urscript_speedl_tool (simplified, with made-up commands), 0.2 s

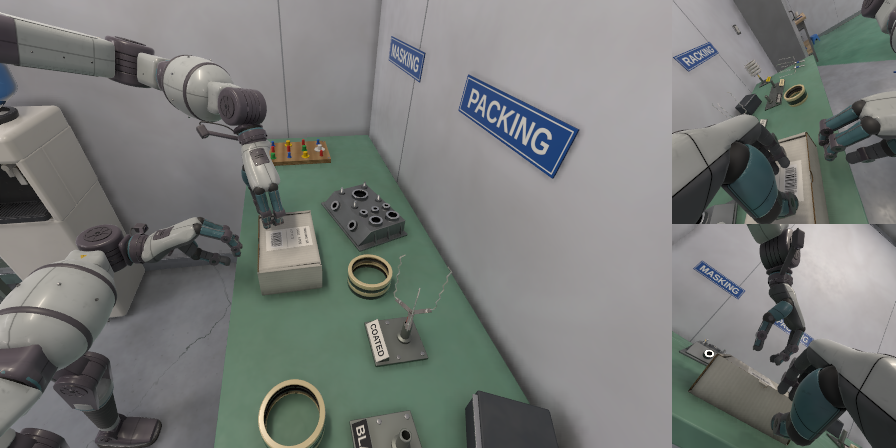R -245 521 532, 76 64 9, 64 -76 7, 30, tips 21 33 153, 30 83 154, 6 84 154. L -163 456 604, 1 100 0, -53 1 85, 39, tips 21 -28 154, 30 -88 155, 6 -87 155. Base. Camera 1400, 1 62 78, 100 -2 0

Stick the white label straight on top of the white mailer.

right: speedl(in_tool([-0.138, 0.101, -0.154, 0.00, 0.00, 0.00]), a=5)
right: rq_move(150)
right: set_thumb([0.000, -0.032, 0.000])
right: set_index([0.000, 0.035, 0.000])
right: set_middle([-0.002, 0.035, 0.001])
left: speedl(in_tool([-0.031, 0.172, -0.135, 0.00, 0.00, 0.00]), a=5)
left: rq_move(137)
left: set_thumb([0.000, 0.030, 0.004])
left: set_index([0.000, -0.034, 0.003])
left: set_middle([0.000, -0.038, 0.003])
set_base([0.000, 0.000, 0.00])
